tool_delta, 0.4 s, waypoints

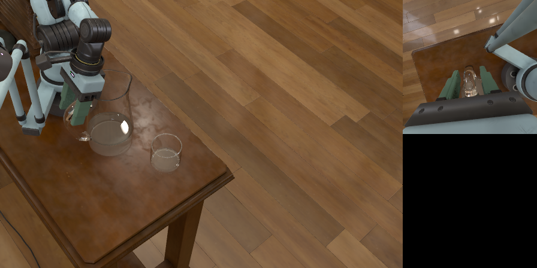R -202 781 676, -27 94 -20, -59 0 81, 46. Camera 947, 9 77 63, 99 -12 0

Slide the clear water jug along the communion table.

R500500500500500500460
